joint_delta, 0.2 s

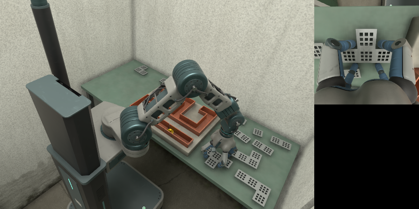R joints 107 -65 33 106 0 41 -84, 302 -418 19, 0 0 -100, 74 67 0, 87, tips 0 -53 157, 53 0 157, 0 53 158, -53 0 157. Torso joints 564. Base. Camera -384 -527 857, 61 43 -66, 62 -78 6

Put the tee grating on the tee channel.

R500501503500500496499491t500505500i495500500m500495500r505500500 B500500500
